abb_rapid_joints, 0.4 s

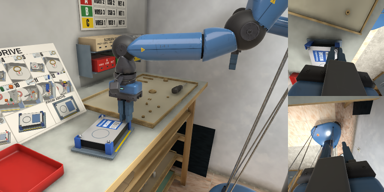R joints 3 -35 138 0 -102 -1, 218 -223 154, 0 0 -100, -4 -100 0, 40. L joints 9 21 65 0 -86 -104, 553 289 56, 0 0 -100, -100 9 0, 13. Torso joints 845. Base. Camera 300 830 360, 31 -88 -36, -94 -34 2
T_ROB_R: MoveAbsJ [3.3,-35.3,137.6,0.2,-102.3,-0.9], vmax, fine, tool0;
T_ROB_R: g_MoveTo 40.3;
T_ROB_L: MoveAbsJ [8.9,20.8,65.4,0.2,-86.1,-103.9], vmax, fine, tool0;
T_ROB_L: g_MoveTo 12.7;
Set_torso [845.0];
Set_base [0.0,0.0,0.0];

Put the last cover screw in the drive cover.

T_ROB_R: MoveAbsJ [2.1,-27.7,131.7,0.2,-104.1,-14.2], vmax, fine, tool0;
T_ROB_R: g_MoveTo 45.3;
T_ROB_L: MoveAbsJ [8.7,14.1,80.5,0.1,-94.8,-93.6], vmax, fine, tool0;
T_ROB_L: g_MoveTo 18.7;
Set_base [0.2,0.0,0.0];
